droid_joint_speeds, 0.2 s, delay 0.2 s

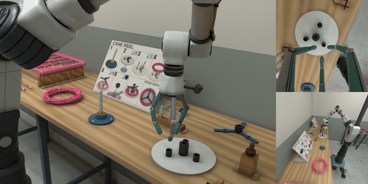R joints -39 138 12 113 -64 44 45, 442 -278 88, 0 0 -100, -98 17 0, 45, tips 0 -29 200, 25 15 200, -25 15 200. Torso joints 340. Camera -165 -786 522, 63 69 -35, 74 -67 2

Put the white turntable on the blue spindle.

[-0.19, -0.20, 0.19, -0.30, -0.06, 0.20, -0.19, 0.74, 0.000, 0.000, 0.000, 0.000, 0.000, 0.000, 0.000, 0.000, 0.000, -0.002]
